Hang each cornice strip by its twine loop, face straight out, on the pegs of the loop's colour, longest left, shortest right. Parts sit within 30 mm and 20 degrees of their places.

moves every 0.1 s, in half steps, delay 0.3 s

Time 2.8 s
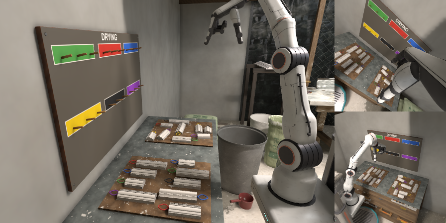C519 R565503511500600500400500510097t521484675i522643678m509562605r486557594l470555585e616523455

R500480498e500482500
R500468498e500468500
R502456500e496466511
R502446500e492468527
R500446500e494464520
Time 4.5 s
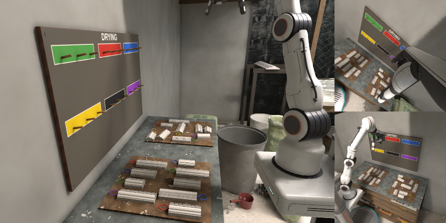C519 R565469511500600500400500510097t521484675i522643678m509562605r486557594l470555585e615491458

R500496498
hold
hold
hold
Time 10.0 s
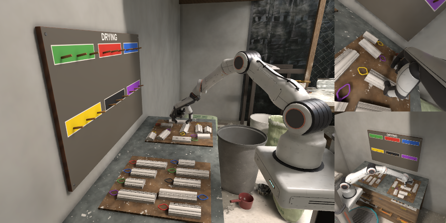C519 R524638587500600500403500524035t521528663i522606664m509562606r486557594l470555585e594528499

hold
hold
R501508498500498500500
R503520495
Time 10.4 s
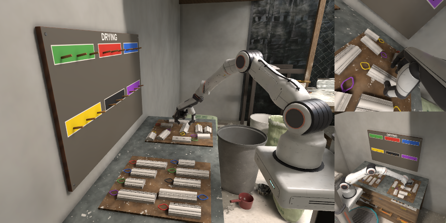C519 R527639587500600500403500524035t521528663i522606664m509562606r486557594l470555585e595527499

R503532497
R501534498500498502500
R500530498
R501522498500500500500
R501512498
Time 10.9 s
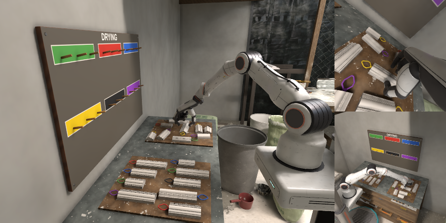C519 R527645587500600500403500523035t521528663i522606664m509562606r486557594l470555585e595531501

hold
Rt500499500
hold
Rt501502496i501497495
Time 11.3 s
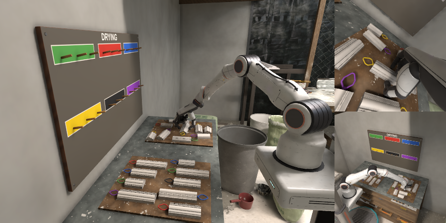C519 R527649587500600500403500523035t522528663i522606664m509562606r486557594l470555585e594533502

R501502498t502508492i502492492
R501502498t502512493i502489494
R500502498t499499502i499501501
R500504498t499499504i500501502m500500498r500501498l501500498
R501506496t499503502i500497500m500499495r500500496l501500496
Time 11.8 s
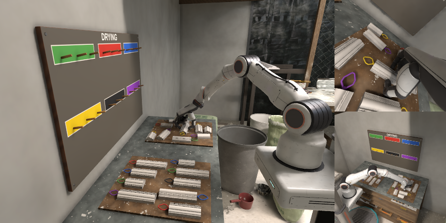C519 R528650587500600500403500522025t523534656i523598657m509562606r486557594l470555585e594533502

R501504498t501509497i502492496r500500496
Ri501493496m500500495r500500496l501501496
Rt501507497m500500495r500500496l501501496
Rt502510494i502491496r500500496
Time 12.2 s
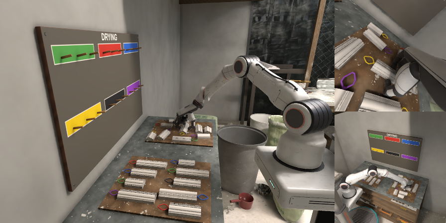C519 R528650587500600500403500523025t522533659i523598659m509561601r486557590l470555581e594534502

Rm500500496r499501496l500501497
Rm501500496r499501496l500501497
Rt501509497i501492497m501500496r500501496l500501497
R499488496m500501496r500501497l500501497
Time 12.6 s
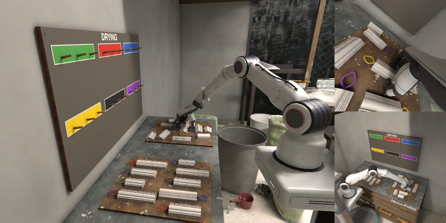C519 R527651587500600500403500522024t523534655i524598657m509561596r486557585l470557577e594534502

R499470494502502500500
R495448489502506501500m500502498r499502498l500501498
R491430480500510502500
R484424467499516502500
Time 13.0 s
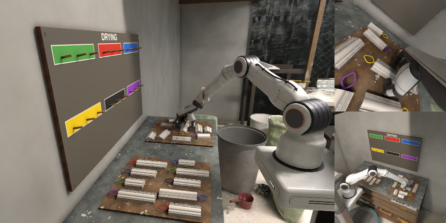C519 R527649586500600500403500523025t523534655i524598657m509562591r486558581l469558573e594532501

R474420453499524502500m500501499r500502499
R467424440497528505500
R461430433495530505500
R459438430495530505500
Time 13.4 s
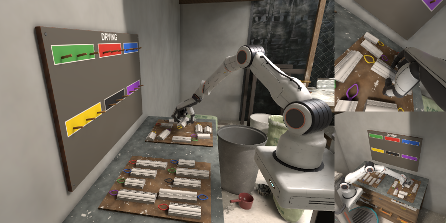C519 R523633580497600500406497535026t523534655i524598657m509564590r486560580l469559572e595517492

R458444428496530507500
R457450424496530509500
R455454422495530512500
R455460422495530512500
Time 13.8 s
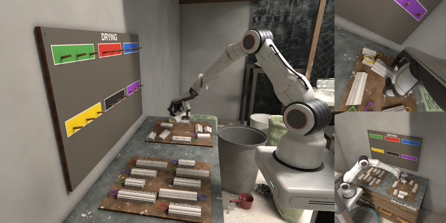C519 R514620565492600498417494556026t523534655i524598657m509564589r486561579l469559572e594503477

R454464420497528513500
R454466419497526513500
R455468416495526515500
R455472416496524517500
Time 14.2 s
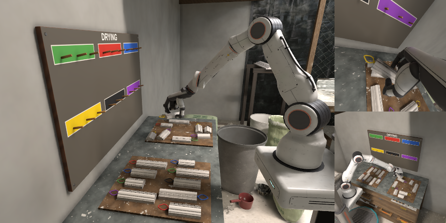C519 R504611548481598498433489574026t523534655i524598657m509564589r486561579l469559572e595494463

R454476412496524517500
R454478410496522519500
R454478410494522520500
R454480412495520522500
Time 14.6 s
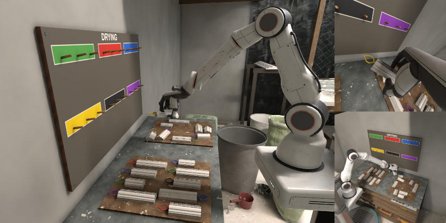C519 R493605530469595500451484586026t523534655i524598657m509564589r486561579l469559572e596489451

R454482412495518522500i501491496
R454482410495516524500
R453484408493516524500
R455488408493516524500
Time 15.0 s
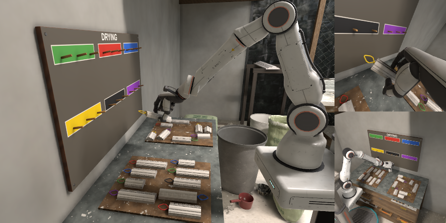C519 R482601511455589503468480593026t523534655i524598657m509564589r486561579l469559572e596486442

R455488408496514526500
R455490408496512526500
R455490406494510528500
R456490410494510528500
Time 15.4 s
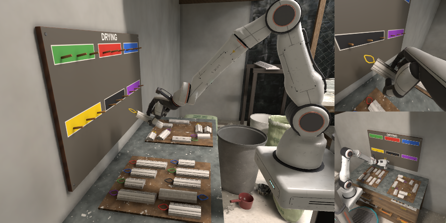C519 R471597491439579507484479596026t523534655i524598656m509564589r486561579l469559572e592487435

R457494407494510528500
R457496405495508530500
R457498407495508530500
R457500407495508530500
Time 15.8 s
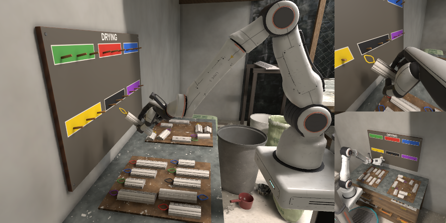C519 R461595471425565511497480598026t523534655i524597656m509564589r486561579l469559572e585489428

R455502408495506532500
R456504410496504534500
R456504412496504536500
R455506414496504536500
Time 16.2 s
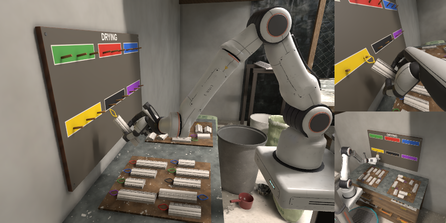C519 R450594450413547514507484599026t523534655i524597656m509564589r486561579l469559572e574496419

R454510419496504536500
R453512425494504536500
R453512433494502536500
R455510451495502530500
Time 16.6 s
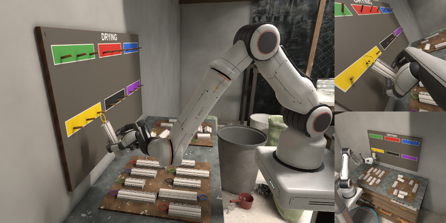C519 R440595432404524517515490598026t523534655i524597656m509564589r486561579l469559572e561509408

R462508470495502524500
R474504486495500515500
R489500498
hold
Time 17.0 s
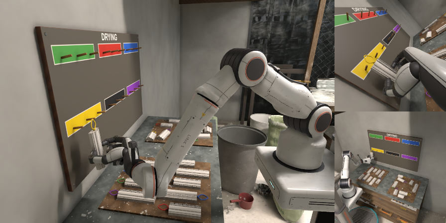C519 R430596420402502519519498598026t523534655i524597656m509564589r486561579l469559572e552525399

R503496503
hold
hold
hold
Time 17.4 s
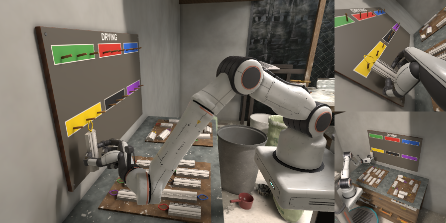C519 R428596419402500519519500598026t523534655i524597656m509564589r486561579l469559572e551527399

R503496505
Rt500508498
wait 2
R489502507502500500500
R474506510
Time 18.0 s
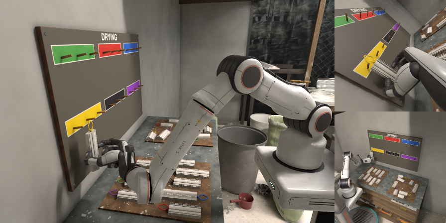C519 R428596420402500519519500598026t523534655i524597656m509564589r486561579l469559572e551526399

R466506512502500500500
R465502510
R467504510
R469510507
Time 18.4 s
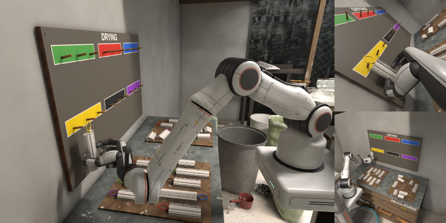C519 R424597421402500519519498598026t522534655i524597656m509564589r486561579l469559572e548530400

R477518506
R489520505
R497512503
hold
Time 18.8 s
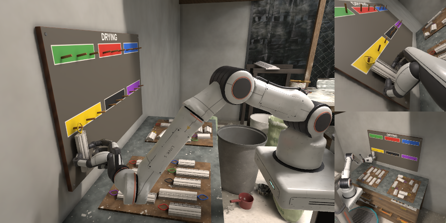C519 R417600422402500519519498598026t522534655i524597656m509564589r486561579l469559572e545537401

R502498501
hold
R502498501t501507499i501493498
Rt500502499i500498499
Rt500499500i500501500
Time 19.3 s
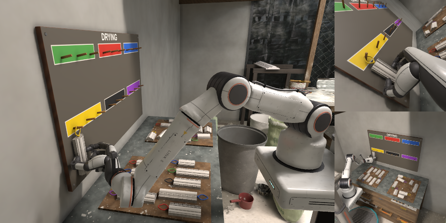C519 R415602423402500519519498598026t523533655i524597656m509564589r486561579l469559572e545538401

Rt500499500i500501500
Rt500498500i500502500
Rt499498501
Rt499497502i499502501
Rt499499502i499502502m500499502r500499502l500499502
Rt501500500m500499508
R504498501m500499508r500497508l501498507
R506498501t501501499m499500509r500498506l501498505
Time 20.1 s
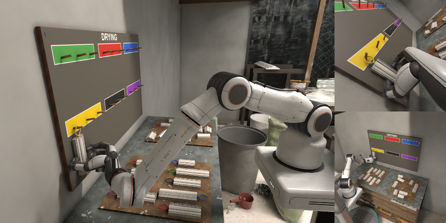C519 R415602423402500519519498598033t522529657i523601657m509564589r486561580l469559572e545538401

Rt500501500m499499508l501497505
Rm500499507r500500503l501498504
hold
Rr500500503l501500503
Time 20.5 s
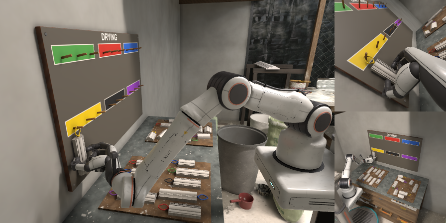C519 R416602422402500518518498598031t523530656i523602658m509563601r486558587l469556579e545538401

R504498501t499499503i499502504m500500501r500500503
R518498500501496496500r500500503l500501502
R534498498498490490500r500500503
R547498499490482486500t500499501r500499502l500501501
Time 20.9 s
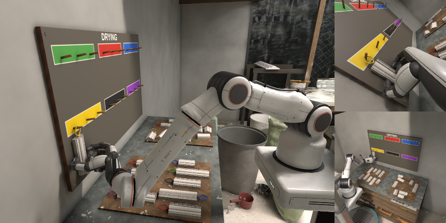C519 R416602422402500519519498598031t522530657i523603659m509562605r486558591l470554583e545538401

R551504500486478483500
R548508503481476482500
R542508504479476482500
R536508506478476485500
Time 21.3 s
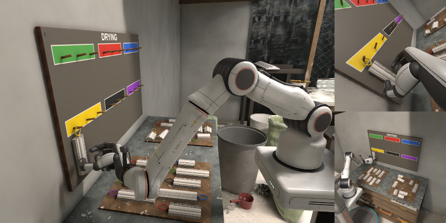C519 R425604421401510506507502600033t522529660i522604662m509562605r486557594l470556584e551524404

R534510504475478483500
R532512505475480483500
R532510505475480483500
R530512505475480481500
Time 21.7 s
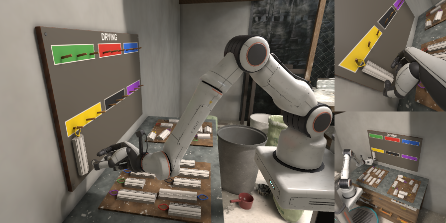C519 R433607420403521487491519598033t522529660i522604662m509562605r486557594l470556584e560510411

R528512506476480479500
R528512504476480477500
R526512504477482475500
R526514504479482472500
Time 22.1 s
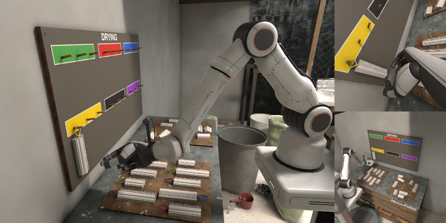C519 R439610420410529468481538590033t522529660i522604662m509562605r486557594l470556584e567502418

R526514504483482471500
R523514503485484471500
R521512501489484470500
R521514503492484467500
